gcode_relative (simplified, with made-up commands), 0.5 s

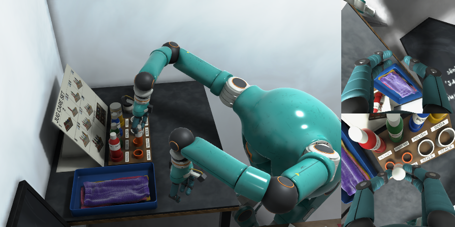R 501 -326 141, 13 -14 -98, -73 -69 0, 21, tips 0 -20 145, 12 18 146, -12 19 147. L 523 77 164, 1 0 -100, 88 48 0, 24, tips 0 21 145, 12 -20 146, -12 -21 146. Base. Camera 900 772 1110, -35 -71 -61, -89 46 -3

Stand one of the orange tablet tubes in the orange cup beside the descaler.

T1 G91 G1 X16.5 Y26.4 Z-17.0 A-0.1 B-0.1 C-1.8 S5.7
T2 G91 G1 X0.0 Y0.0 Z0.0 A0.0 B0.0 C0.0 S24.6
